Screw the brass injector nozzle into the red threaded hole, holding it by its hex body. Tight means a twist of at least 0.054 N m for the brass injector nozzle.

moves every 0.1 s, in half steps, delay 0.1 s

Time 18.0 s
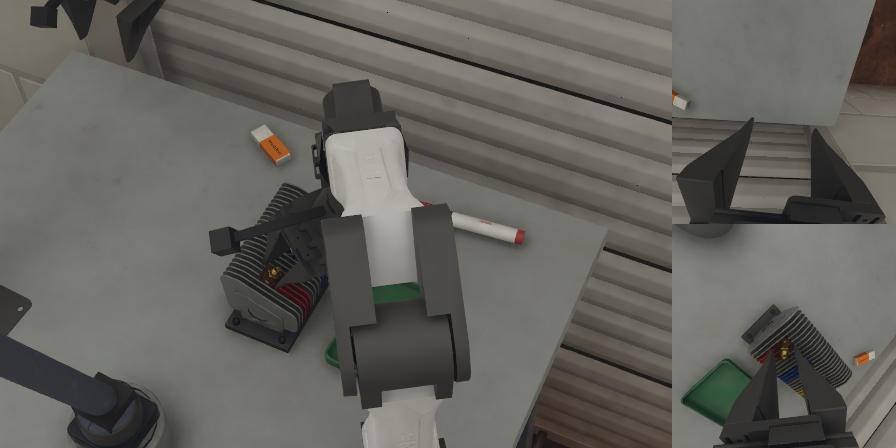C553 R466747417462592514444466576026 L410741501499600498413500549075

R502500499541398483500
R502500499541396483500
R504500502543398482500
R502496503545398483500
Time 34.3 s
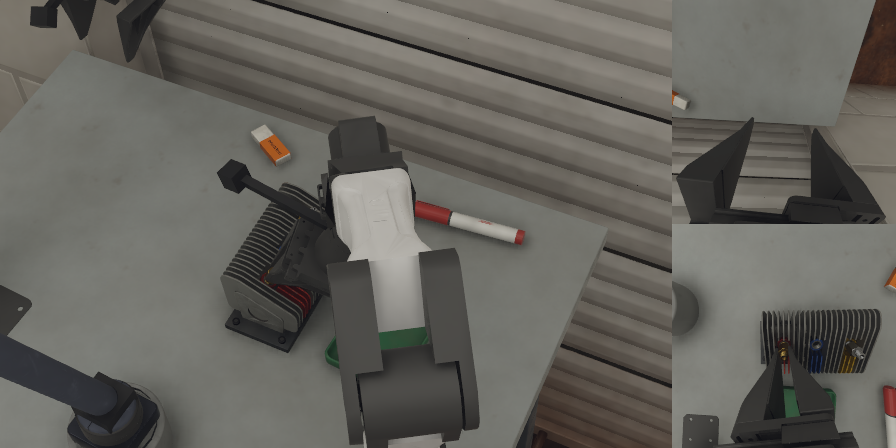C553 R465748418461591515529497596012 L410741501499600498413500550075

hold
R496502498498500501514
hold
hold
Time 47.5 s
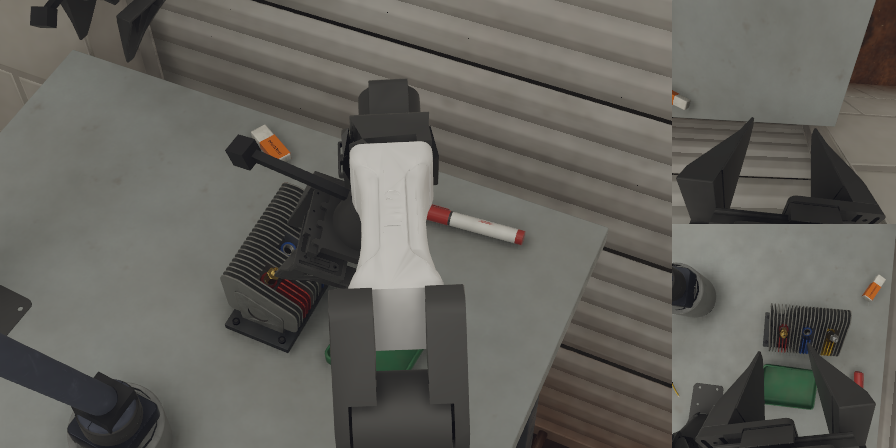C553 R472731415460590516521492598058 L410741501499600498413500550075

R512464488
R506482494
R502490499501500502503
hold
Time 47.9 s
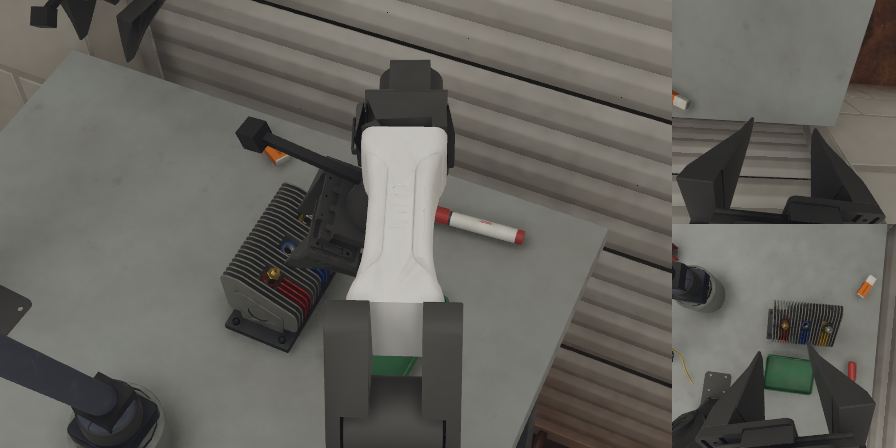C553 R474725413460590515521493598058 L410741501499600498413500549075

hold
hold
hold
hold
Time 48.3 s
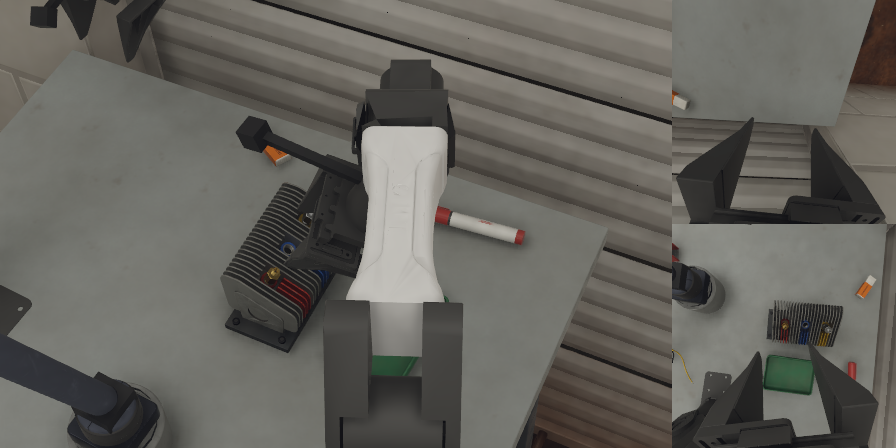C553 R474725413460590515521493598061 L410741501499600498413500549075

hold
hold
hold
hold
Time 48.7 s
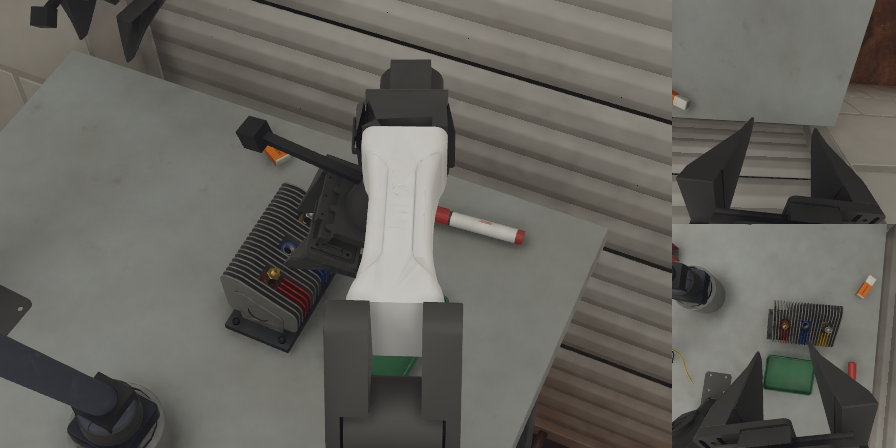C553 R474725413460590515521493598061 L410741501499600498413500549075

done
